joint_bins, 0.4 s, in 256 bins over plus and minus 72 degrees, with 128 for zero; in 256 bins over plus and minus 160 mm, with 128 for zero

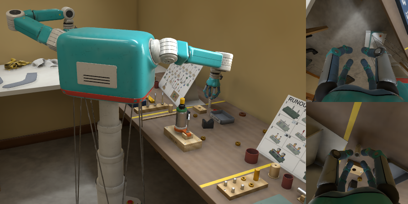R joints 50 63 -61 69 -93 72 -8, 505 -462 74, 2 8 -100, -93 -36 -5, 29, tips 0 -21 123, 22 0 123, 0 21 123, -22 0 123. L joints 64 96 -49 122 -75 93 0, 351 397 328, 0 1 -100, 72 -69 0, 32, tips 0 23 124, 23 0 123, 0 -23 123, -22 0 123. Torso joints 539. Base. Camera -1352 -585 771, 90 24 -38, 27 -96 3

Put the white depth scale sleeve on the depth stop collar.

126 124 127 123 127 125 126 59 128 128 128 128 128 128 128 128 128 128 128 128 128 128 128 128 128 128 128 66 128 128 128 128 128 128 128 128 128 128 128 128 128 128 128 128
